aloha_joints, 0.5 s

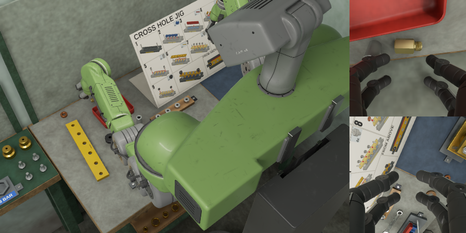R joints 22 8 82 27 111 159 -119, 530 -378 224, 0 0 -100, -88 -47 0, 24, tips 18 -20 146, 18 20 147, -18 20 146, -18 -20 147. L joints -12 35 12 49 159 77 67, 747 53 52, 50 -12 -86, 23 97 0, 51, tips 18 33 147, 18 -33 146, -18 -33 146, -18 34 146. Torso joints 774. Base. Camera -235 446 1210, 48 -38 -79, -62 -79 1
[-0.208, 0.605, 0.211, 0.861, 2.779, 1.337, 1.162, 0.40, 0.018, 0.033, 0.147, 0.018, -0.033, 0.146, -0.018, -0.033, 0.146, -0.018, 0.034, 0.146, 0.383, 0.143, 1.436, 0.463, 1.934, 2.770, -2.080, 0.19, 0.018, -0.020, 0.146, 0.018, 0.020, 0.147, -0.018, 0.020, 0.146, -0.018, -0.020, 0.147, 0.774, 0.000, 0.000, 0.000]

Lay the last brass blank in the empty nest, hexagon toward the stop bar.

[-0.206, 0.616, 0.185, 0.838, 2.796, 1.290, 1.176, 0.40, 0.018, 0.033, 0.147, 0.018, -0.033, 0.146, -0.018, -0.034, 0.146, -0.018, 0.034, 0.146, 0.383, 0.143, 1.436, 0.463, 1.934, 2.770, -2.080, 0.19, 0.018, -0.020, 0.146, 0.018, 0.020, 0.147, -0.018, 0.020, 0.146, -0.018, -0.020, 0.147, 0.774, 0.000, 0.000, 0.000]
